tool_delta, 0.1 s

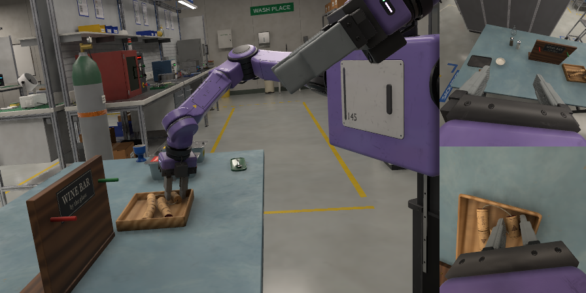R -161 381 1157, -20 95 23, 92 10 37, 32. L 72 34 481, -85 52 5, 8 3 100, 94. Base. Camera 409, -2 22 98, 100 9 0

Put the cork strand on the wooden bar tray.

R506498478 L500500500
